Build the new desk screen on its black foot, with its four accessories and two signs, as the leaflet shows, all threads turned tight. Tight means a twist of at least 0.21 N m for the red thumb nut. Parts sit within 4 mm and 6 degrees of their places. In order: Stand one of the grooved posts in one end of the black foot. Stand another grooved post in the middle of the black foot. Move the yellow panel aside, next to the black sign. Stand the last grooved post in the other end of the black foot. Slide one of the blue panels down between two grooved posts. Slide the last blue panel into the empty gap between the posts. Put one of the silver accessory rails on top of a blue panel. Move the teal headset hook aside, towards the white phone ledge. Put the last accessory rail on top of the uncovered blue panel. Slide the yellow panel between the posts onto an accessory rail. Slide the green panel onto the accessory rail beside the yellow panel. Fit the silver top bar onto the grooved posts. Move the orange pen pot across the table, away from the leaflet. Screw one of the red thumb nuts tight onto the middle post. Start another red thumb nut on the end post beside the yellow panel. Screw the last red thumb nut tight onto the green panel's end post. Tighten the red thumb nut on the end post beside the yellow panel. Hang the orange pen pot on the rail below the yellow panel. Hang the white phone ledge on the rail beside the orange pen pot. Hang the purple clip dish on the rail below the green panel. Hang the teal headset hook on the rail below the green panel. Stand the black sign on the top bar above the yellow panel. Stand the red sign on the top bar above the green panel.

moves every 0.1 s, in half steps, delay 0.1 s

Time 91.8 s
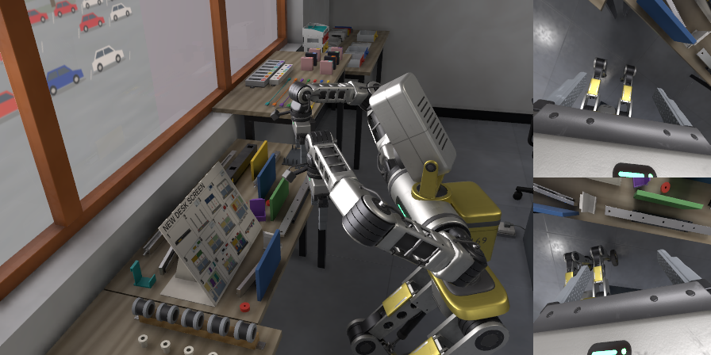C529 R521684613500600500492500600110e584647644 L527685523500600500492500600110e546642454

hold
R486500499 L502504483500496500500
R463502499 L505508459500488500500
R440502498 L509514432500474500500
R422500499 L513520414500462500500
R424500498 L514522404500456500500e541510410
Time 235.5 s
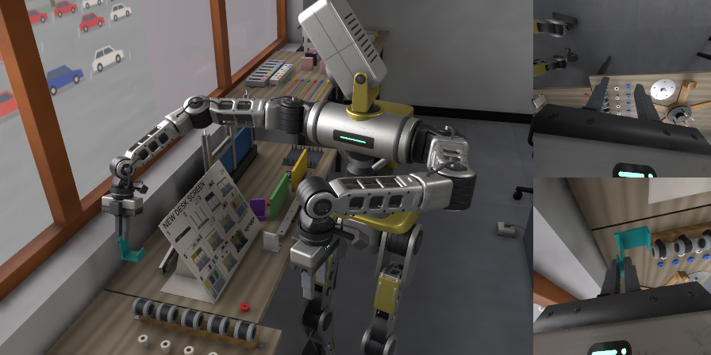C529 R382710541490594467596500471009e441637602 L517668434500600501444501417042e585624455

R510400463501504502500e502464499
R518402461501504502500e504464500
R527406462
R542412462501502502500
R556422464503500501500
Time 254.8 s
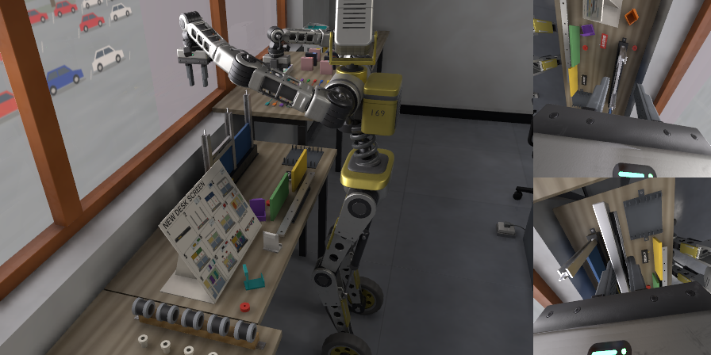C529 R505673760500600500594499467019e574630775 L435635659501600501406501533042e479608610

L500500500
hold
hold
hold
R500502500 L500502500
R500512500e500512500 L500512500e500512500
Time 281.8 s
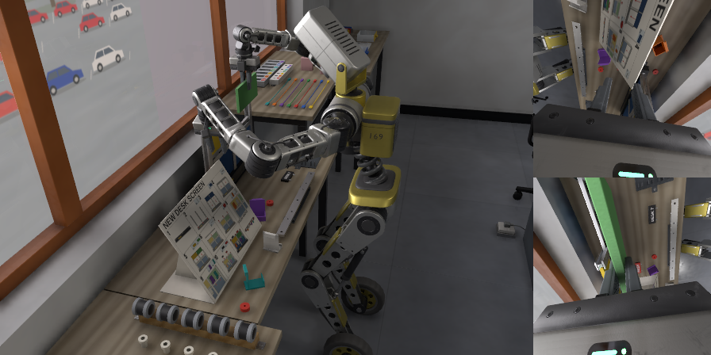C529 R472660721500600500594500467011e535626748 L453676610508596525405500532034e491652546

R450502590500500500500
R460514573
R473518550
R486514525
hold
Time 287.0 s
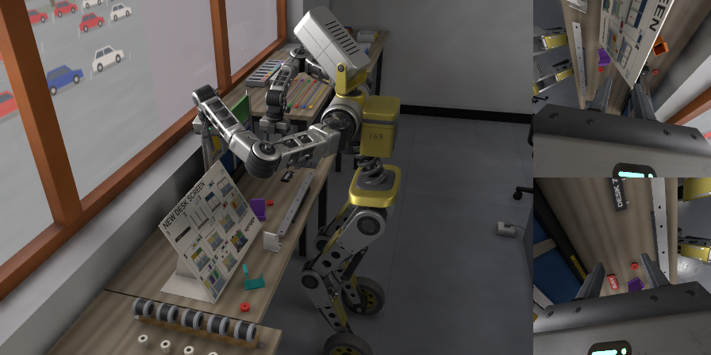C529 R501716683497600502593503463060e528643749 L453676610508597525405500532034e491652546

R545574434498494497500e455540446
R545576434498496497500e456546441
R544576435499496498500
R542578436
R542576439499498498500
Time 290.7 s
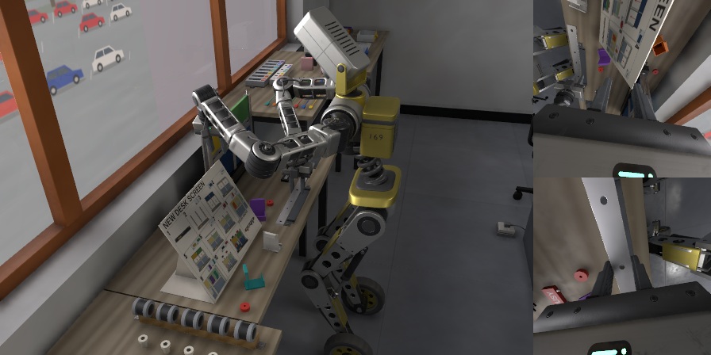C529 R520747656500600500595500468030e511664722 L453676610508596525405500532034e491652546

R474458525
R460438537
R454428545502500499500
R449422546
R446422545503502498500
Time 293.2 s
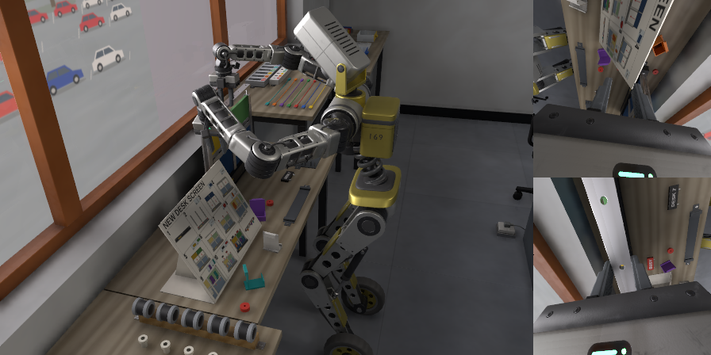C529 R452677713500600500595500468030e520635734 L452676610508596525405500532034e491652546

hold
hold
R502504499
R502508499497502500500
R500512500
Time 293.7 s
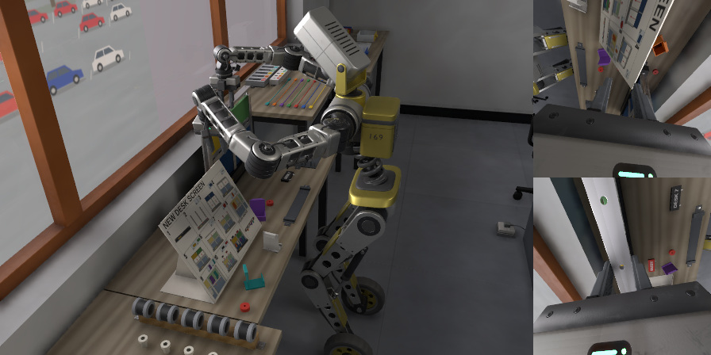C529 R453678714500600500595500468030e520636735 L453676610508596525405500532034e491652546

R500514500500500500500
R500516500
R500516500
R500516500
R500516500
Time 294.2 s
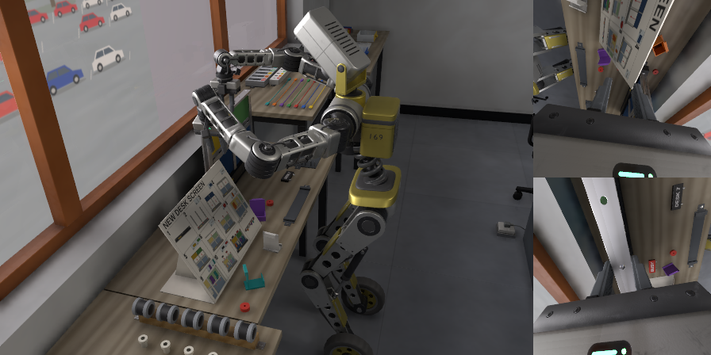C529 R453683714500600500595500468030e520638736 L453676610508596525405500532034e491652546

hold
hold
hold
R500506500500500500522
hold
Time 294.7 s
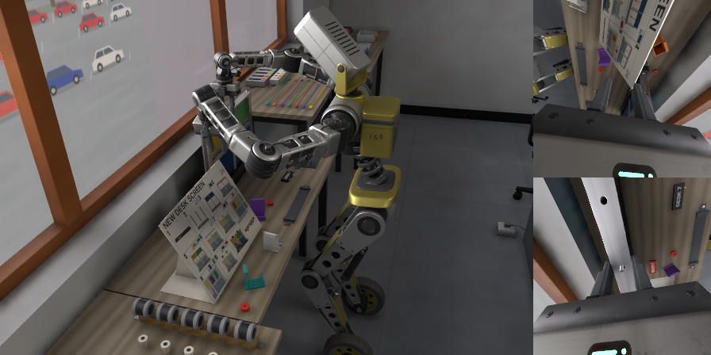C529 R453684714500600500595500468031e520639736 L453676610508596525405500532034e491652546

hold
hold
R500484500 L494496502498488497500
R500456500 L484490505496466491500
R513438508 L474486505492442486500
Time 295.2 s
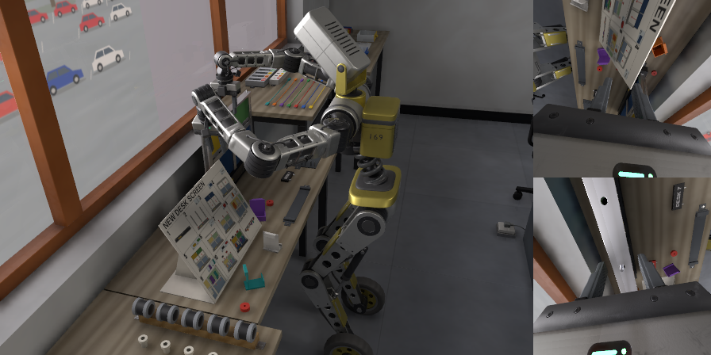C529 R453683714500600500595500468052e520639736 L452676611508597524403502525034e490652547

R537434522500500497500 L468482501490420483500
R561452542 L464480499486408481500
R581480552500500497500 L459478498486404481500
R592504559e576496585 L454480499486402481500e481472532
R594514559 L453482498487402482500e485464534
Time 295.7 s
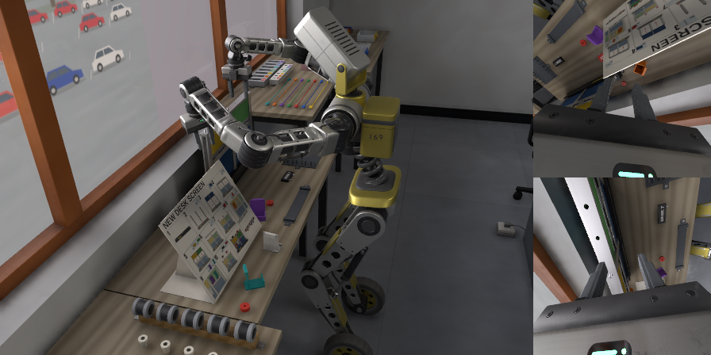C529 R467671723502600500595499468052e530633746 L442670611508598520416517448034e485648554

R593518560 L453488498486402485500e490466530
R588518561 L452494499486402488500e488472534
R586518565498500501500 L453502500486402488500
R584518569 L454512502487402490500
R572512563500500500500 L456522505488402491500
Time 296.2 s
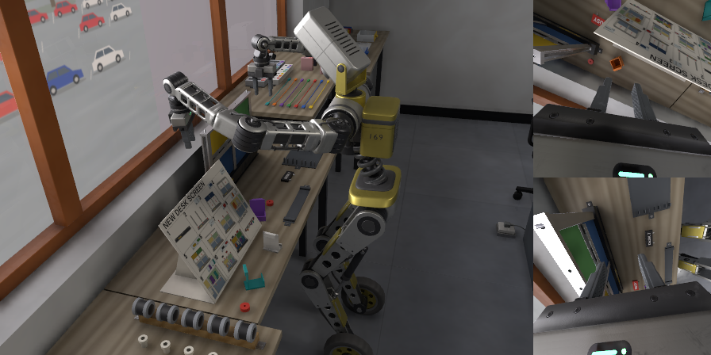C529 R492676740500600499595500468052e554636766 L429669610506599513495514401034e481640564

R553506550 L459534506490400493500
R531504534500500500500 L460546507490400493500
R514502515 L466558511491402494500
L472572516489402496500
L474586519490402497500
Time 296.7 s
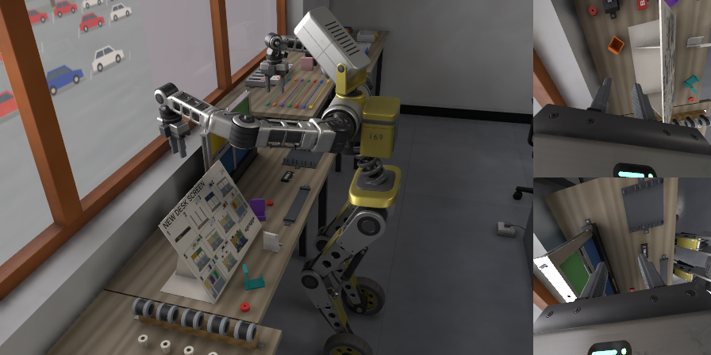C529 R502677750500600499595500468052e568641772 L418681613503600508578502437034e477642572

L480596520492406499500
L487600522494416499500
L492602523494424499500
L495602524496432501500
L499602526496442501500e494536519
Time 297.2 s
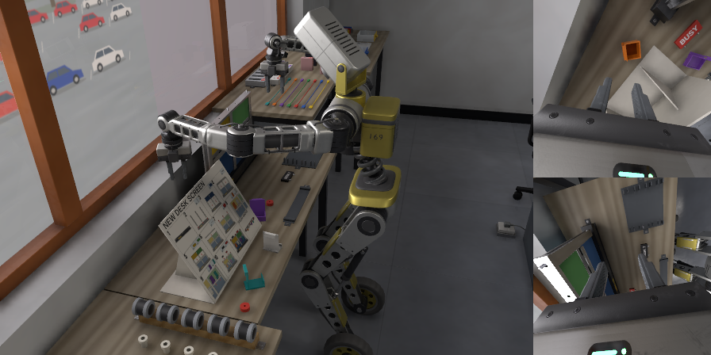C529 R502677750500600499595500468052e568641772 L414708619501600502599499513034e474652577

L504602525496454501500e492536523
L504590522498468501500e494536522
L502570516500482500500
L503542510
L501518504
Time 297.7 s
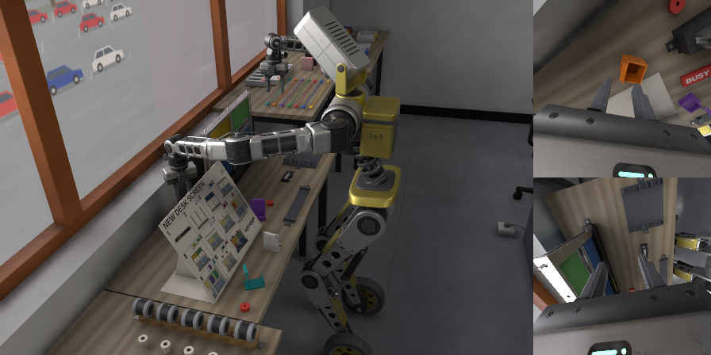C529 R502677750500600499595500468052e568641772 L415731624501600500590499543034e472662583

L500502500501500502500
hold
L500498500
hold
L500506500
L501518502
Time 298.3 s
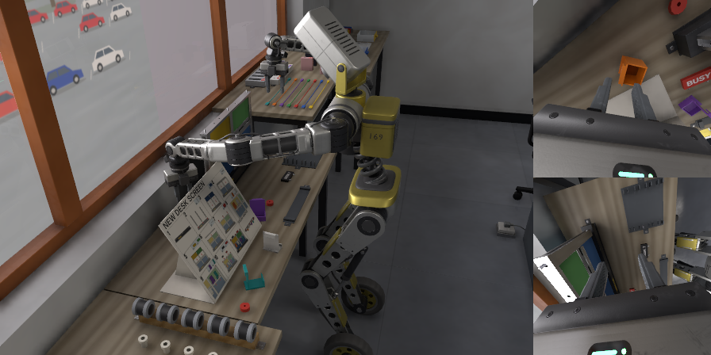C529 R502677750500600499595500468052e568641772 L415732625500600500590500544034e472663583

L503530500
L503538500
L500540500
L500542500
L500536500498500501500
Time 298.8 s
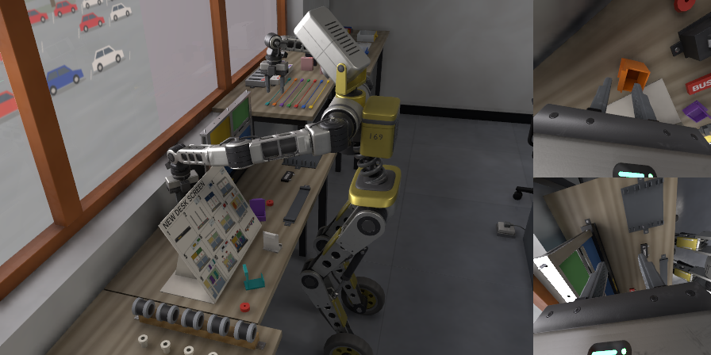C529 R502677750500600499595500468052e568641772 L415740625500600500590500543034e472667585

L500526500
L500514500
L500506500
hold
L500500500500500500473
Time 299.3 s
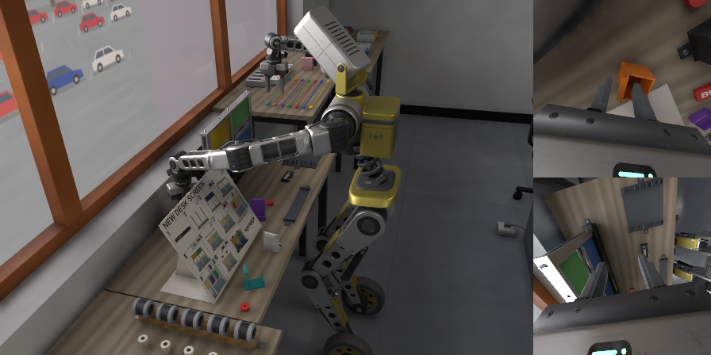C529 R502677750500600499595500468052e568641772 L415746625500600500590501543034e473670587

hold
hold
hold
L500498500
L500488500500500500497
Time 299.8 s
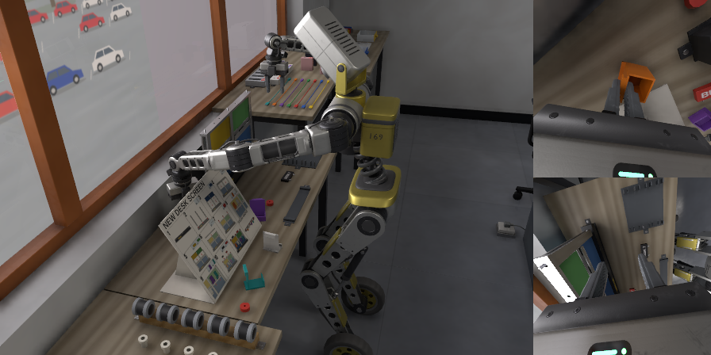C529 R502677750500600499595500468052e568641772 L415746625500600500590501543009e473670587

L500476500
L500466500
L500458500
L500460500
L498468501
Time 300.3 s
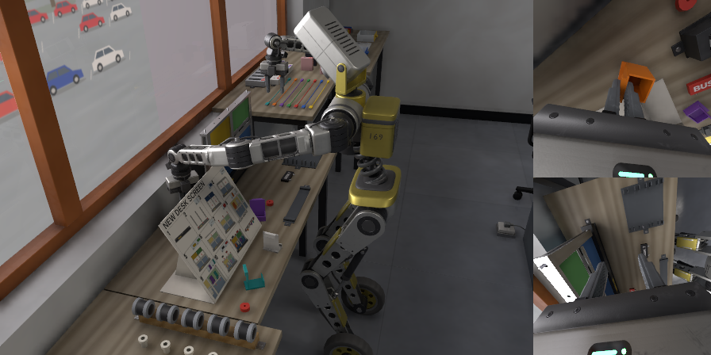C529 R502677750500600499595500468052e568641772 L415738625499600500590501543009e472667584

L500482500
L500494500
hold
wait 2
L501472504
L502442506
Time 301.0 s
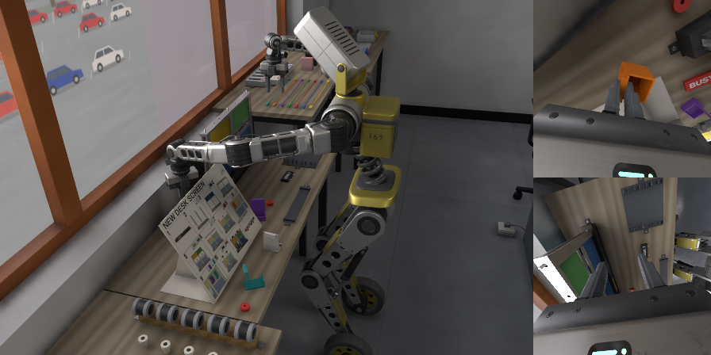C529 R502677750500600499595500468052e568641772 L415735625500600500590501543009e472664584

L504414509
L507400512502502499500
L509392516
L513392518502504499500
L519394518502506499500
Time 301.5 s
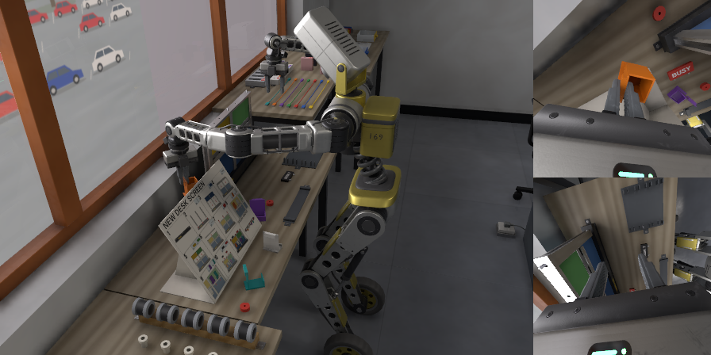C529 R502677750500600499595500468052e568641772 L417712628500600500590500543009e473654582

L524396519502508499500
L531400524502510499500
L542404529502512499500
L554414535504518499500
L566428538504528499500e512462493
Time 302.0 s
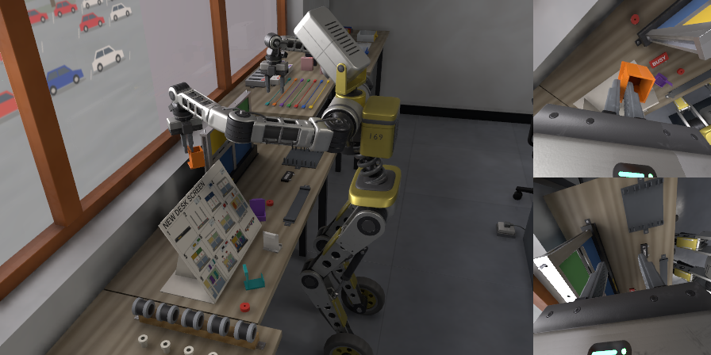C529 R502677750500600499595500468052e568641772 L424684634500600502594499535009e474642583

L580452543506552501500
L589480548506574501500
L590510547504578502500
L590532547502574503500
L584550545501564504500
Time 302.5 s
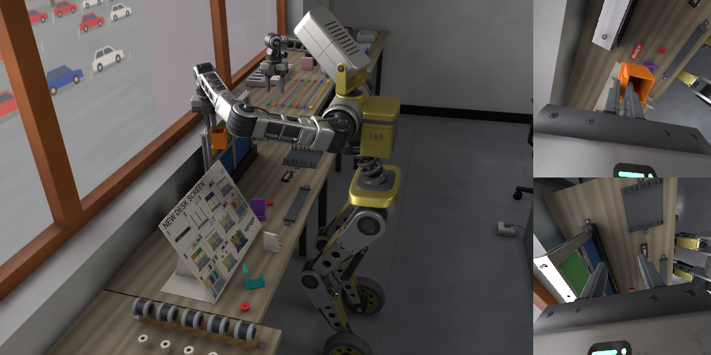C529 R502677750500600499595500468052e568641772 L446674646501600506599500483009e476637580

L577564542500556503500
L570572543498548501500
L566576541498542501500
L560582540497540502500
L554586539497538502500
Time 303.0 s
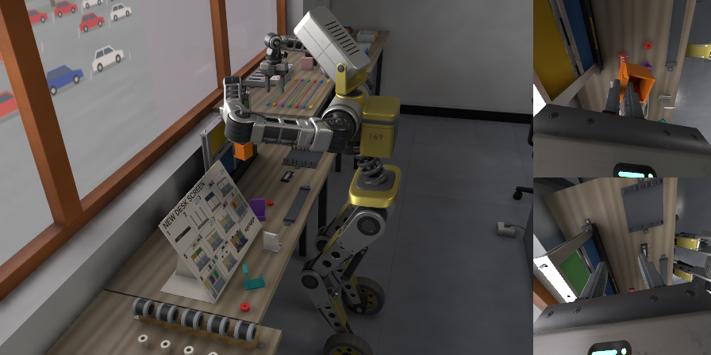C529 R502677750500600499595500468052e568641772 L467691658501600504577502437009e474644584

L549588538498528501500
L543590538497518500500
L540592540497508500500
L536594541498498501500e499536558
L528594541498492501500e500540557
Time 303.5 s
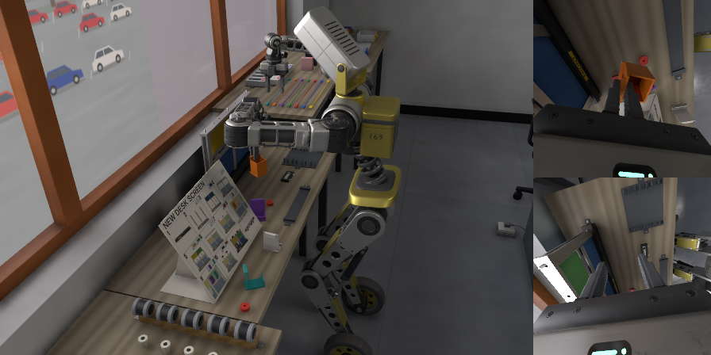C529 R502677750500600499595500468052e568641772 L480716669500600501561501420009e471654597

L523590540
L515576534500496500500
L509554526
L504528512
hold
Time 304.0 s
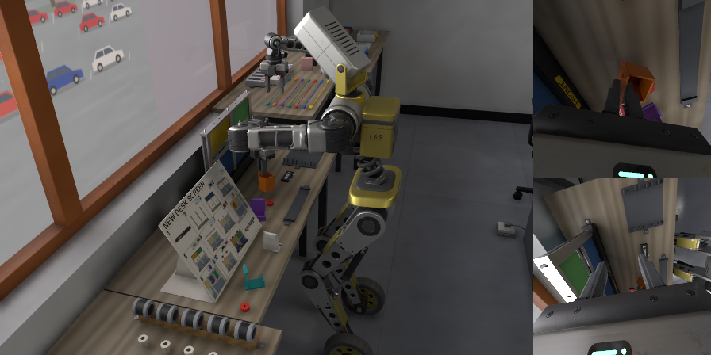C529 R502677750500600499595500468052e568641772 L486738678500600500564500423009e473665610

hold
hold
L498514501
L498528504498500501500
L500530503
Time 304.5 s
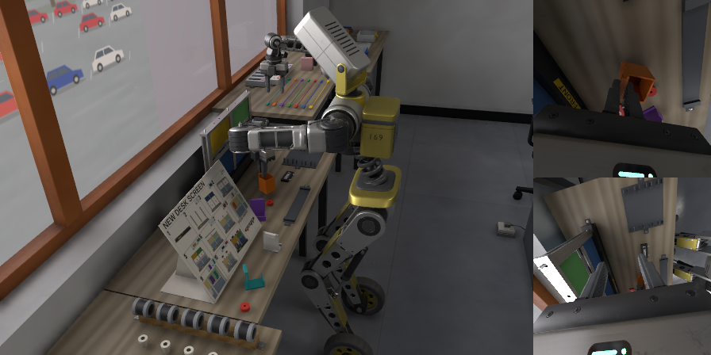C529 R502677750500600499595500468052e568641772 L486740679500600500564500423009e473667610

L500522500
L500516500
L500512500
hold
L500502500
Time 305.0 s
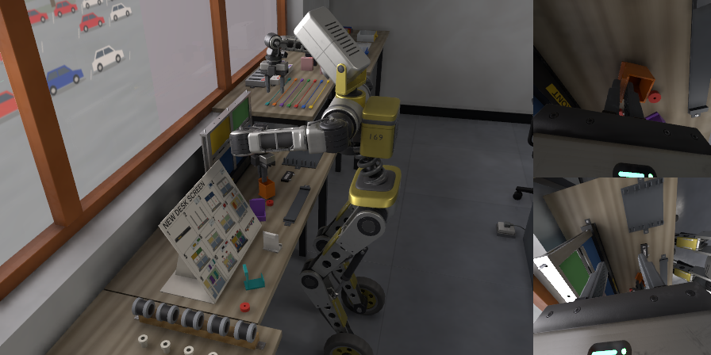C529 R502677750500600499595500468052e568641772 L486746679499600499564500423009e473670612

hold
hold
L500500500500500500523
hold
hold
hold
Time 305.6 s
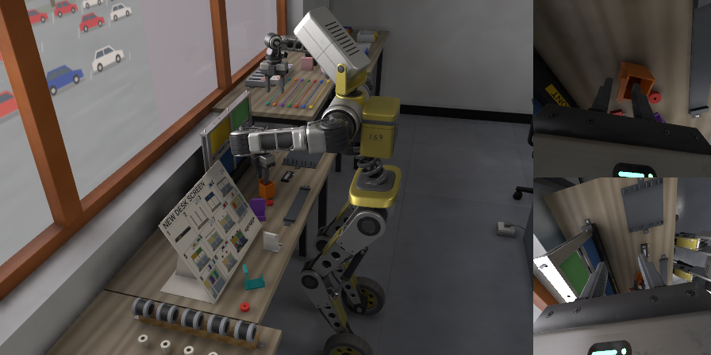C529 R502677750500600499595500468052e568641772 L486747679499600499564500423032e474670612

L500486500
L500458500
L500432497499500498500
L499412488
L496412465499500496500
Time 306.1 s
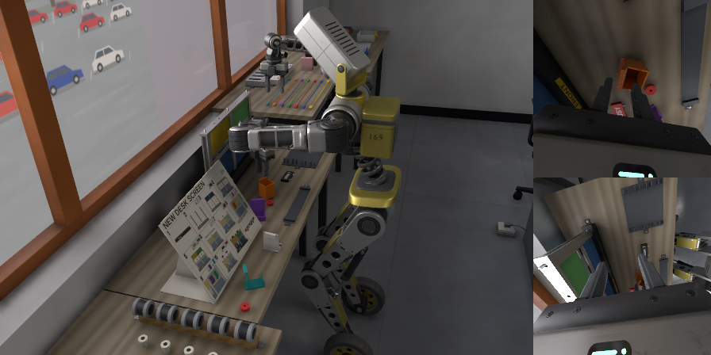C529 R502677750500600499595500468052e568641772 L486736679500600499564499423032e473666611

L494428435497500492500
L490446413497500490500
L490458403497500490500
L490466400497494492500e509476398
L487470400496482495500
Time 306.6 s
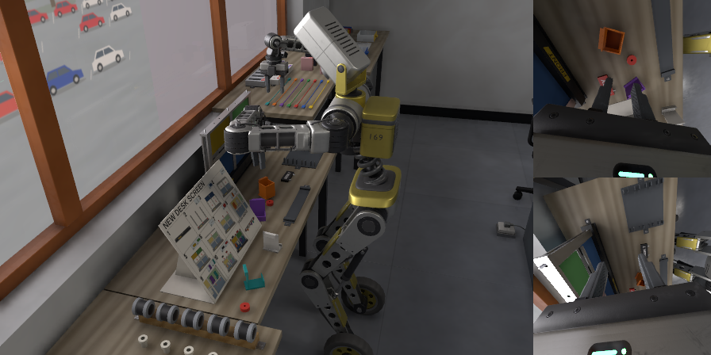C529 R502677750500600499595500468052e568641772 L483719658507600498564494424032e471657591

L486472398497466500500
L484472399500454503500
L484474399504448505500
L483476400504448505500
L483476400506450505500
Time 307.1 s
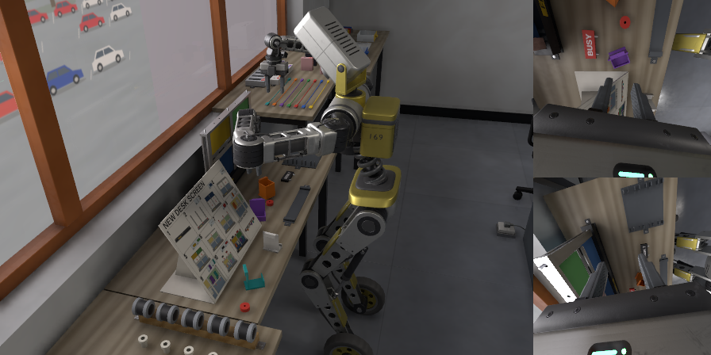C529 R502677750500600499595500468052e568641772 L479711630505600502588496453032e480653561

L482476399506450505500
L482476399508450507500
L480476400508452507500
L480476400509452506500
L480476400511452504500
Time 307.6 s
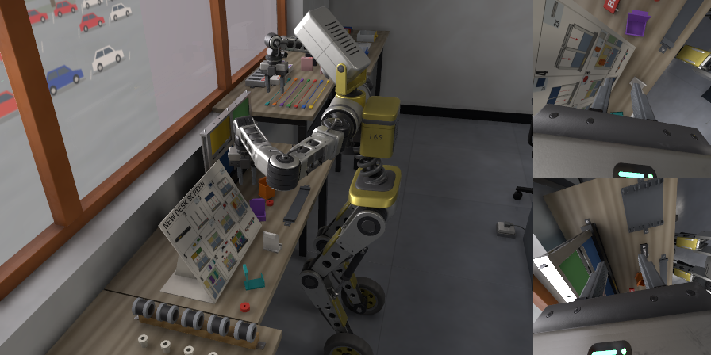C529 R502677750500600499595500468052e568641772 L474704603497599510600503498032e504656534

L480476400511452504500
L478476401511452502500
L477476400513452500500e574522482
L477474400513454500500e559522488
L480478413510464500500e542518493
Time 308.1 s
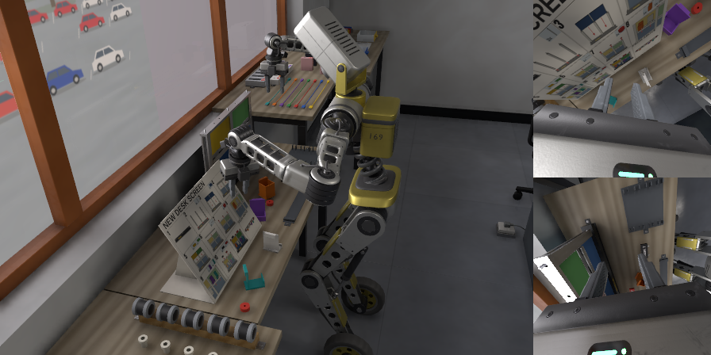C529 R502677750500600499595500468052e568641772 L469697575488597519590503543032e529662523

L485482434507478500500
L490488457502490499500
L494496482500496500500
L499500498
hold
